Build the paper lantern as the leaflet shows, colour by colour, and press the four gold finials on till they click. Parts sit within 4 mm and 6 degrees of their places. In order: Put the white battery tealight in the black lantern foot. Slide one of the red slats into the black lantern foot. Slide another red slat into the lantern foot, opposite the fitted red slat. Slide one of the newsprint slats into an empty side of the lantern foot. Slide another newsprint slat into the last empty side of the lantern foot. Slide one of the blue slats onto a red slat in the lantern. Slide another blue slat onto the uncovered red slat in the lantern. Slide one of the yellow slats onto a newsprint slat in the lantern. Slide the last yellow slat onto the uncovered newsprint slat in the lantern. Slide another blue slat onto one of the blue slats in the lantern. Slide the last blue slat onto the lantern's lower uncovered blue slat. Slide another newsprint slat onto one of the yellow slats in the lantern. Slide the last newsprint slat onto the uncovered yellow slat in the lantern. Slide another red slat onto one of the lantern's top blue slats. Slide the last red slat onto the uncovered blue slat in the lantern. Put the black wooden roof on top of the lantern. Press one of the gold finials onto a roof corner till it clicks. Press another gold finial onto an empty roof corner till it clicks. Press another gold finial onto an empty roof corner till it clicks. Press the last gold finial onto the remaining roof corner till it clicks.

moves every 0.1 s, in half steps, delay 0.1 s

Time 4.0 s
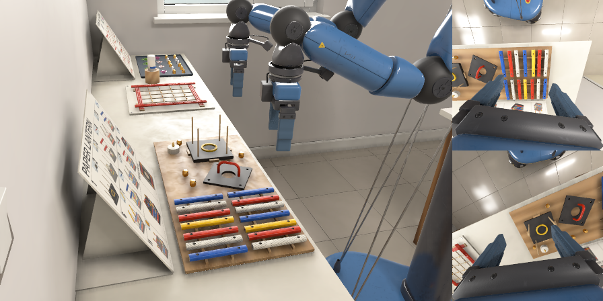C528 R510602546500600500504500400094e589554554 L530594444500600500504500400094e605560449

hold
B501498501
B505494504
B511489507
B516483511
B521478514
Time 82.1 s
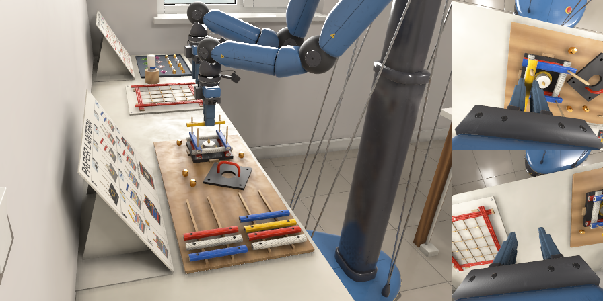C528 R477613600500600500525500403045e555574594 L489632544500600500525500403015e560564509

L500530500
L500512500
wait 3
L500500500500500500510
L500500500500500500505
hold
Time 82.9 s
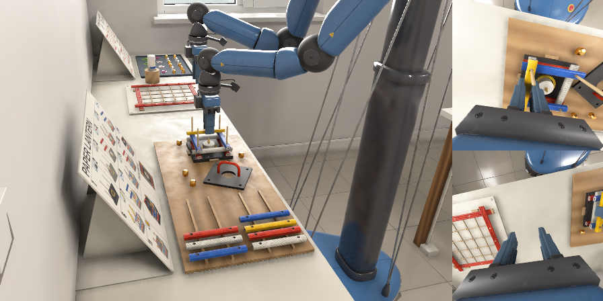C528 R477613600500600500525500403045e555574594 L489638544500600500525500403015e559563509

hold
hold
hold
hold
hold
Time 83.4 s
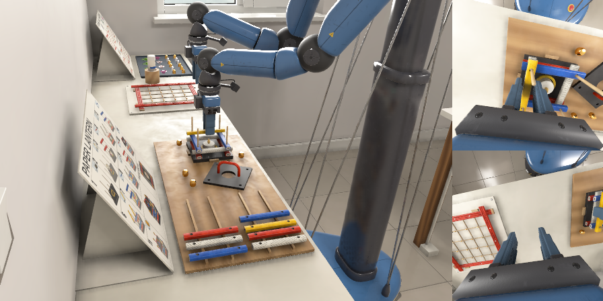C528 R477613600500600500525500403045e555574594 L489638544500600500525500403020e559563509

L501490498
L501476498
L504456489
L512436475
L519434454
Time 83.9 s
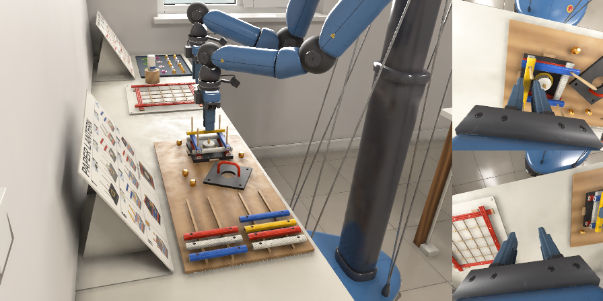C528 R477613600500600500525500403045e555574594 L490632543500600500525500403020e561564508

L529448428
L535466408
L538484399
L540498395
L540508395
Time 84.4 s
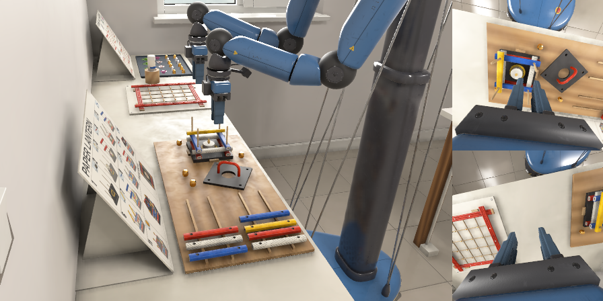C528 R478613600500600500525500403045e555574594 L497620523499600500525500403020e573571498

L541512398
L541512398
L540512395
L540514395
L539514397
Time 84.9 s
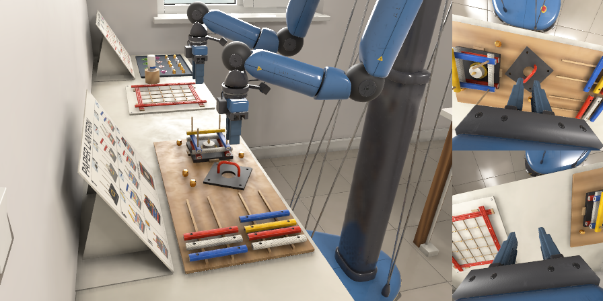C528 R477613600500600500525500403045e555574594 L508623495500600500525501403020e587575489

L539514397
L539512397
L539512397
L539514397498502499500
L539518397
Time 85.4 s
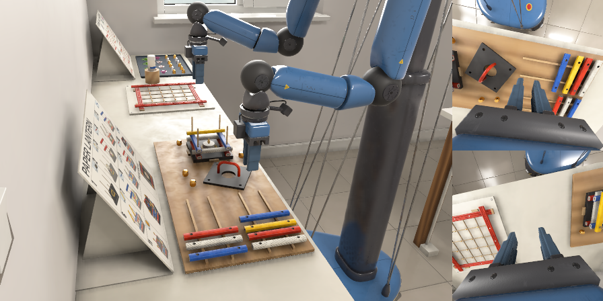C528 R478613600500600500525500403045e555574594 L519626467500600501525501403020e596576486

L538524401
L535532408
L528540425
L520546445
L511542468
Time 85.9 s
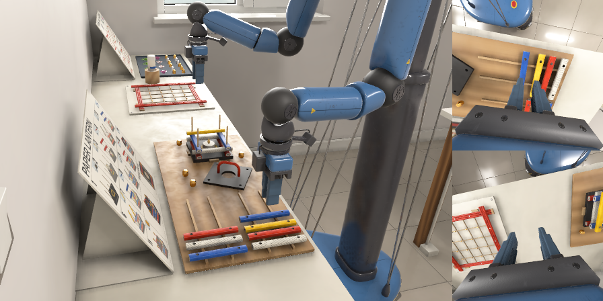C528 R478613600500600500525500403045e555574594 L529634442500600501524501403020e596576484

L505532487
L501520496
hold
L500500500
hold
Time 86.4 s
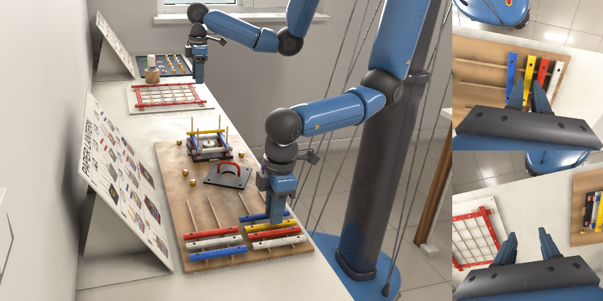C528 R477613600500600500525500403045e555574594 L530642437500600500524500403020e595576483

hold
hold
L499506502
L501510503500498500500
L501510503
L504510501
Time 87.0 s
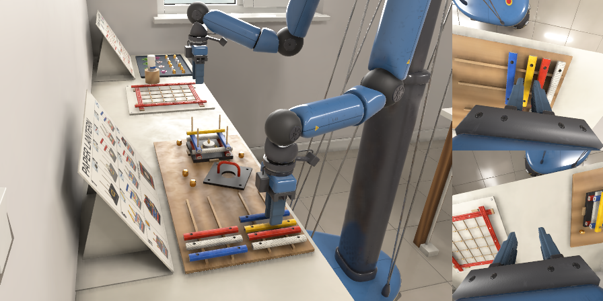C528 R477613600500600500525500403045e555574594 L530643438500600500525500403020e595576483

L502506501
hold
L500500500
hold
hold
L500502500
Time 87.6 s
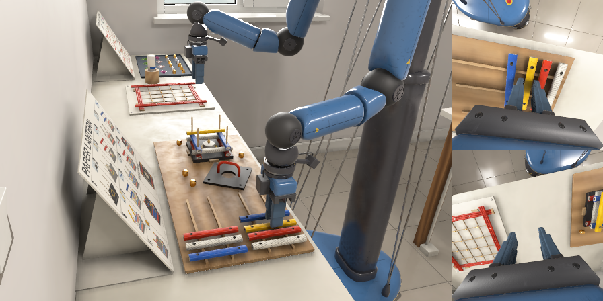C528 R477613600500600500525500403045e555574594 L530644438500600500525500403020e596576483

L500504500
L500506500500498500500
L500508500
L500510500
L500508500
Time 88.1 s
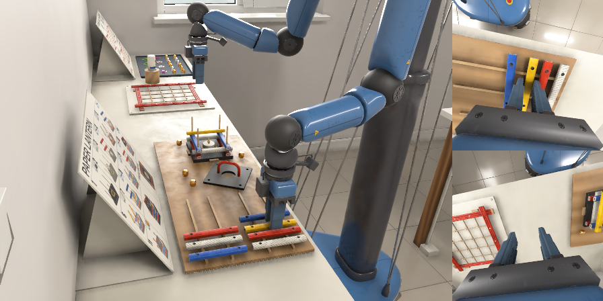C528 R477613600500600500525500403045e555574594 L530646438500600500526500403020e595576483

hold
L500500500
hold
hold
L502500501500500500490
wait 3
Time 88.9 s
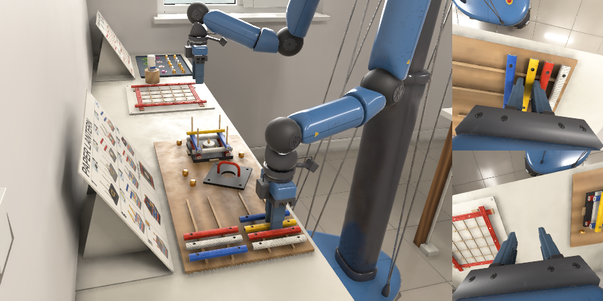C528 R477613600500600500525500403045e555574594 L531647438500600500526500403016e595576483

hold
hold
L499492502500500500494
L498478506
L491466522
L481458548
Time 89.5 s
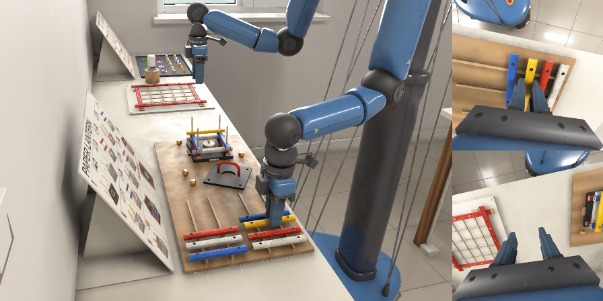C528 R477613600500600500525500403045e555574594 L530644439500600500526500403015e596576483

L472458571
L465462583
L462466590
L460470594
L458474593
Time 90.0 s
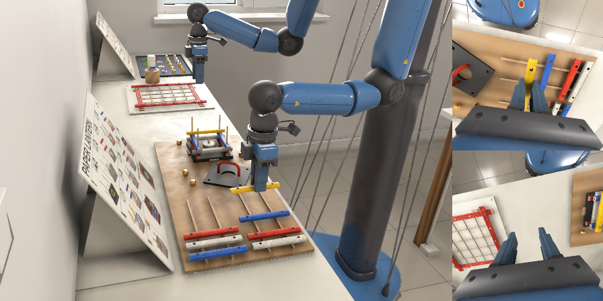C528 R478613600500600500525500403045e555574594 L522634457500600499526499403015e597576486

L460476594
L460474594
L460474594
L458476593
L458476593
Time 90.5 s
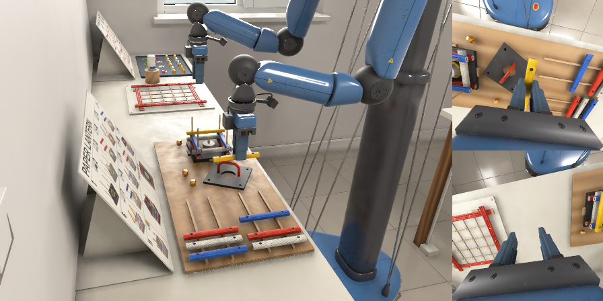C528 R478613600500600500525500403045e555574594 L510626486500600499526499403015e591576487

L460476594
L460476594
L462478590
L465482583502502501500
L470488570
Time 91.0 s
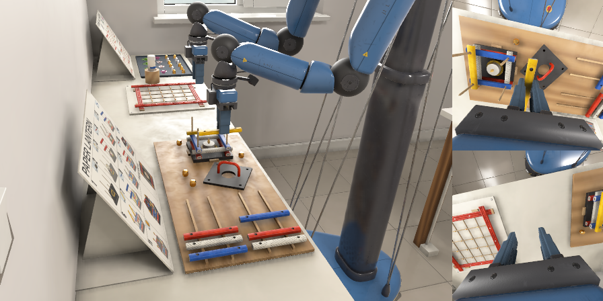C528 R477613600500600500525500403045e555574594 L499620511500600499526499403015e578573493

L476496555
L485502537
L493508519
L497510507
hold
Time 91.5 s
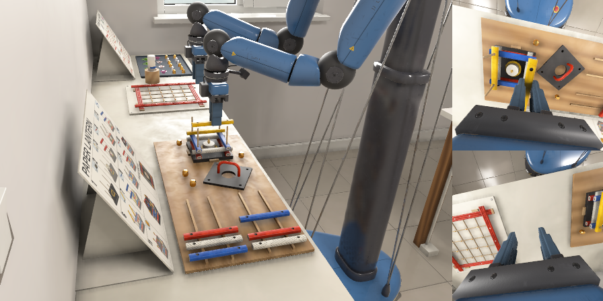C528 R477613600500600500525500403045e555574594 L495620522500600500525500403015e570570498

hold
hold
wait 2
L502508501
L503518499
L503528499
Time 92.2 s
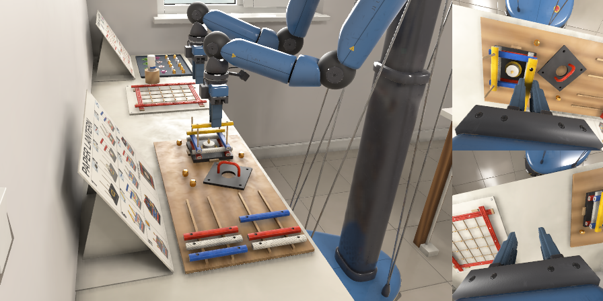C528 R477613600500600500525500403045e555574594 L495622523500600500525500403015e570570498

L500538500
L500550500
L500556500
L500546500
L500528500
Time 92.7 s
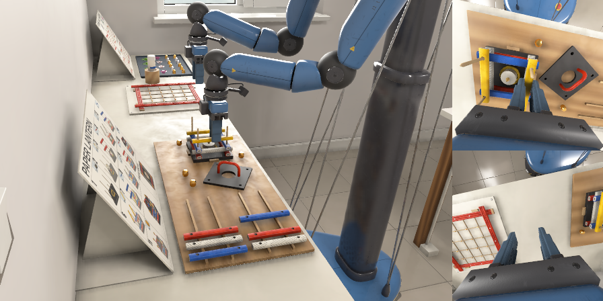C528 R477613600500600500525500403045e555574594 L495635522500600500525500403015e571570498

L500512500
hold
hold
L502500501500498500510
L502500501500498500507
hold
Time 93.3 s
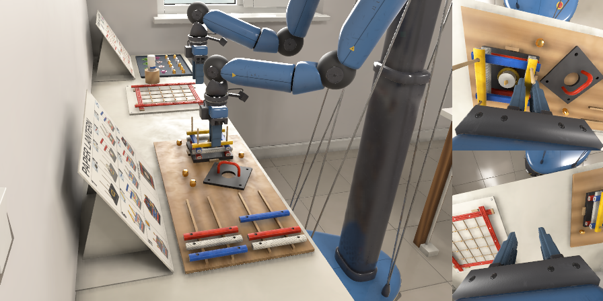C528 R478613600500600500525500403045e555574594 L495637522500600500526500403015e571570498

hold
L501498498
L501486496
L504476489
L513474467
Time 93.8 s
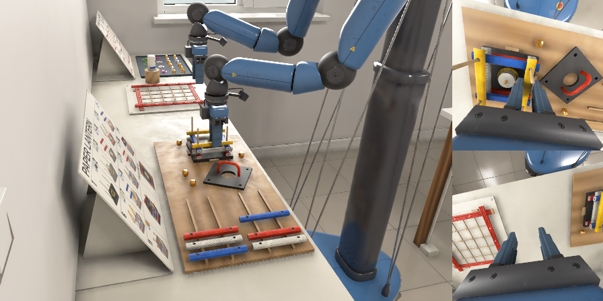C528 R477613600500600500525500403045e555574594 L495636522500600500526500403022e571570498

L526478441
L536488422
L541496409
L543502403
L542506405498502499500
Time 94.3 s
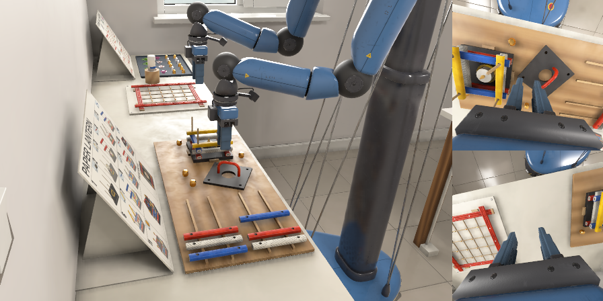C528 R477613600500600500525500403045e555574594 L502632505500600500526501403022e581574491

L542510405
L542510405
L541510404
L541510404
L542512405
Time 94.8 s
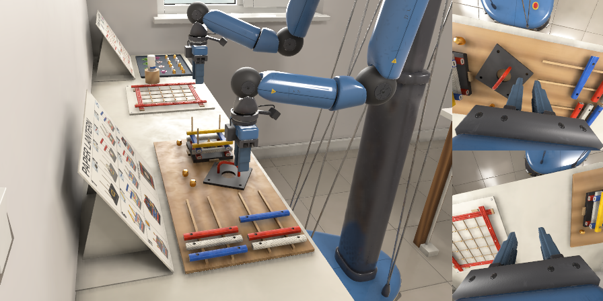C528 R477613600500600500525500403045e555574594 L514634479500600500525500403022e594576487

L542512405
L538512410
L535514419
L528516436
L522518451
